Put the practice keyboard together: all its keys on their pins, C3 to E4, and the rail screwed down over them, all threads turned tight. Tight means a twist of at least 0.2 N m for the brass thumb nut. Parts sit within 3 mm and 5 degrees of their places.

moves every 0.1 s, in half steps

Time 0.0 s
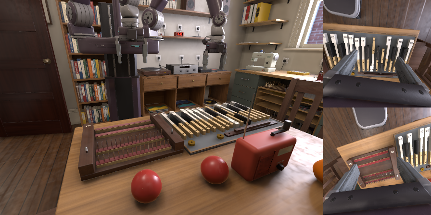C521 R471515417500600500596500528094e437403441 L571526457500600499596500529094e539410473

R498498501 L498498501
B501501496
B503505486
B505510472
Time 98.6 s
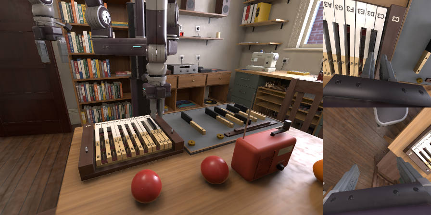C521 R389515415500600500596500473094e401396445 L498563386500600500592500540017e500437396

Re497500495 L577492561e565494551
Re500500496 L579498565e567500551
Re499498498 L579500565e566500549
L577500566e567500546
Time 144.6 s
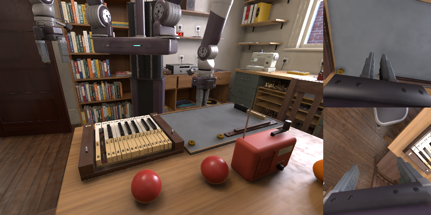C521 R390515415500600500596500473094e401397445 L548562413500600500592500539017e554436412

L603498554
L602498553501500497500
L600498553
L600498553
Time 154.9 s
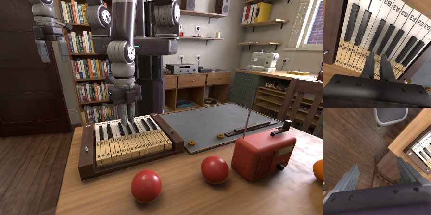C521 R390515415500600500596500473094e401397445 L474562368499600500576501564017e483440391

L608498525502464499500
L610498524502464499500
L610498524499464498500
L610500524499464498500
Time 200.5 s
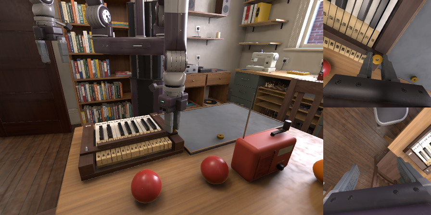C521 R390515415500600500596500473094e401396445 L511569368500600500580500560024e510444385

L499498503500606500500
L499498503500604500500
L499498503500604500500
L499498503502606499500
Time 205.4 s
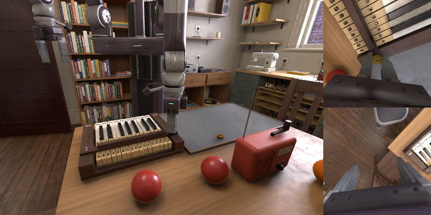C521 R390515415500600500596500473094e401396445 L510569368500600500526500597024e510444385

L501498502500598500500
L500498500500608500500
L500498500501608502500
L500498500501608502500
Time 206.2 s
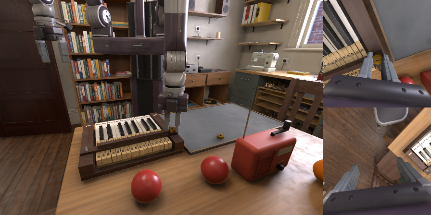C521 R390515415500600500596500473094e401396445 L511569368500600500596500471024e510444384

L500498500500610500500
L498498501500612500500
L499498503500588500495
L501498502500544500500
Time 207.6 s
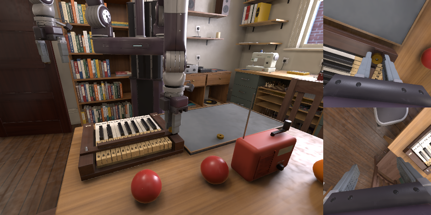C521 R390515415500600500596500473094e401396445 L511569367500600500555500416030e510444384

L509474504498482501500
L522456507498462501500
L537466510500436500500
L549486512502412499500
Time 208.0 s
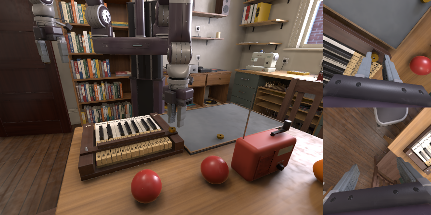C521 R390515415500600500596500473094e401396445 L515563368500600500576500434030e514438386

L557496513500400500500
L558498512500398500500
L557498513500398500500
L557498513500400500500
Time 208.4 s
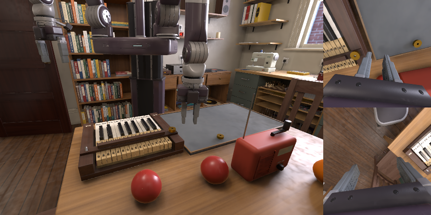C521 R390515415500600500596500473094e401396445 L526562370500600500600500494030e524438388

L557498513499400498500
L557498513501398497500
L555498514502398499500
L556498516500400500500
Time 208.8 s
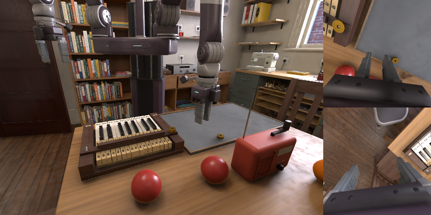C521 R390515415500600500596500473094e401396445 L540562373500600500570500572030e533438391

L558498515499400498500
L557500513499398498500
L554504512499398498500
L551512511499400498500
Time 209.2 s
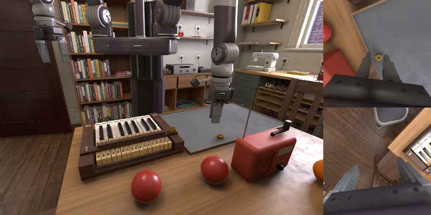C521 R390515415500600500596500473094e401396445 L552563376500600500502500600030e542440394

L547528512500400500500
L540546511500402500500
L524560508501422497500
L510562506501446497500
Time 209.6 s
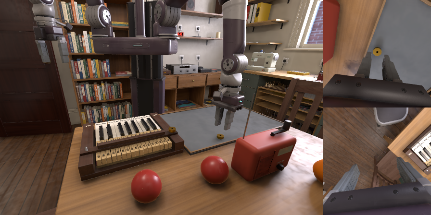C521 R390515415500600500596500473094e401396445 L560572377499600500438499579030e549449395

L502538504499472498500
L499512503497490499500
hold
hold
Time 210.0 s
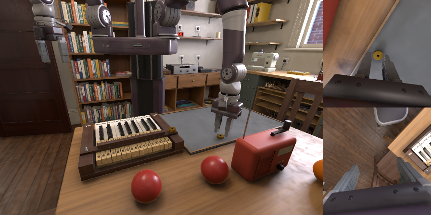C521 R390515415500600500596500473094e401396445 L561578378500600500428500570030e550454395

hold
hold
L498498501
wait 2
L496506502500500500506
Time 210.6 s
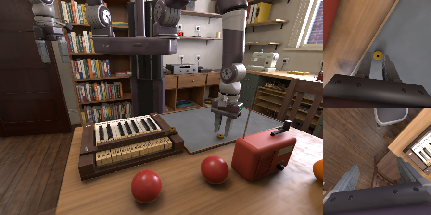C521 R390515415500600500596500473094e401396445 L561578378500600500428500570030e550454395

L495514503
L495520503
L496520502
L498512501
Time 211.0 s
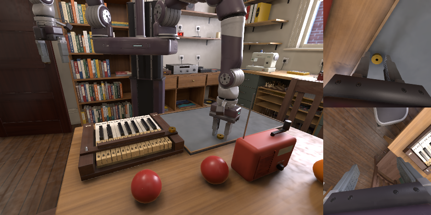C521 R390515415500600500596500473094e401396445 L560582378500600500428500570036e549458394

hold
hold
hold
hold
L499498503500500500495
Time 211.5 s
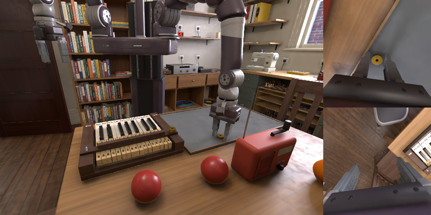C521 R390515415500600500596500473094e401396445 L560582377500600500428500570033e549459394

hold
L499498503500500500495
hold
L499498503499500498495
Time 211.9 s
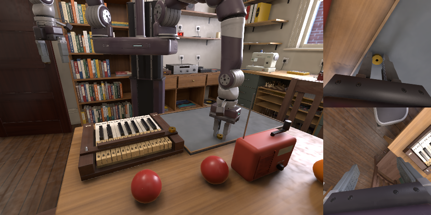C521 R390515415500600500596500473094e401396445 L560583378500600500428500570026e549459394

hold
L498492501500500500500
L498462501500500500505
L498430501
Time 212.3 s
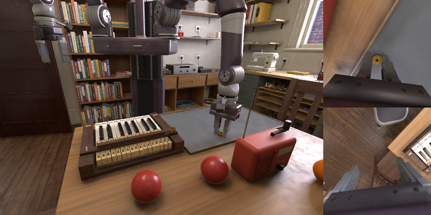C521 R390515415500600500596500473094e401396445 L560578377501600499428501570026e549456395

L494408501
L485404497
L454424486
L422450476503498501500
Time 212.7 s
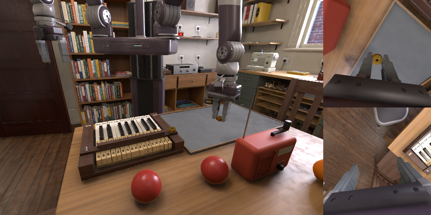C521 R390515415500600500596500473094e401396445 L553561375501600500428501570026e544439396

L400476469
L392492466501498502500
L391498465
L391498465498498501500
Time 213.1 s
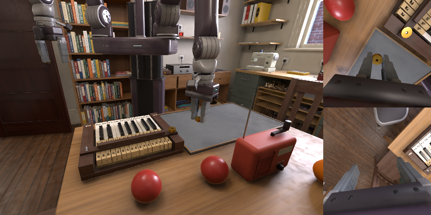C521 R390515415500600500596500473094e401396445 L531559368501600501427500569026e527436390

L389498466
L389498466498498501500
L391498465
L391500465499498503500
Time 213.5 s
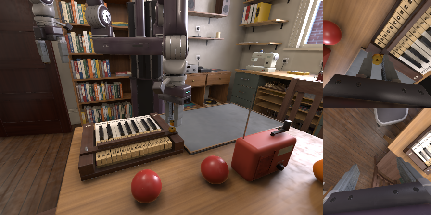C521 R390515415500600500596500473094e401396445 L508559360501600501426501567026e510437386

L389500466499498503500
L391498465
L391498465498498501500
L391500465
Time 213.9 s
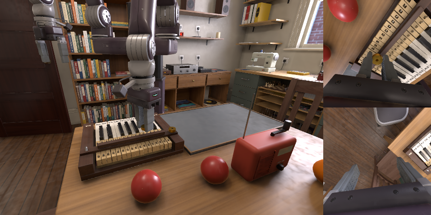C521 R390515415500600500596500473094e401396445 L485559353501600500425501566026e494441385

L391500465498498501500
L391500465
L391498465498498501500
L391498465
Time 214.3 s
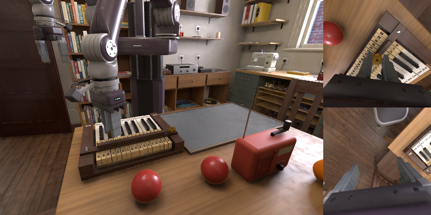C521 R389515415500600500596500473094e401396445 L462559345501600500424501565026e480448386

L396500466499498503500
L407500470499496503500
L442498483
L479498495
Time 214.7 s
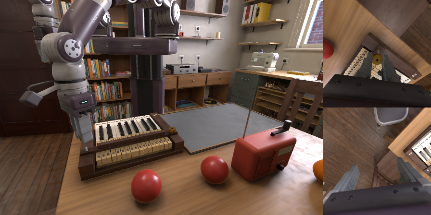C521 R389515415500600500596500473094e401396445 L446560340500600501423500564026e471458387

L498498501
hold
hold
hold
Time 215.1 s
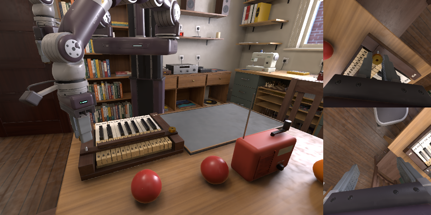C521 R389515415500600500596500473094e401396445 L446560340500600500423500564026e471458387

hold
L503498501
hold
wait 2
L500510504
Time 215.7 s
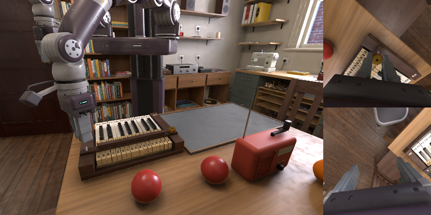C521 R389515415500600500596500473094e401396445 L446560340500600500423500564026e471458387

L498522505
L497524504
L498518501
L499516503
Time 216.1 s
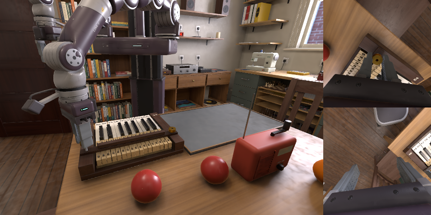C521 R389515415500600500596500473094e401396445 L445565340500600501423500564026e471462387

L501514502
L501512502
L501510502
L501506502
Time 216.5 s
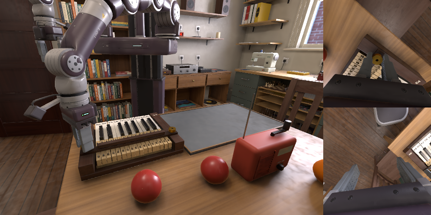C521 R389515415500600500596500473094e401396445 L445568341500600501423500564026e470466387

hold
hold
L501500502500546500500
L501500502500592500500
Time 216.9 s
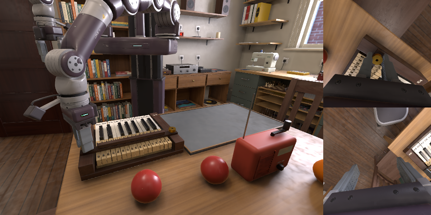C521 R389515415500600500596500473094e401396445 L445568341500600500432500573026e470466387

L501500502500612500500
L503500501500612500500
L503500501502612499500
L503500501502612499500
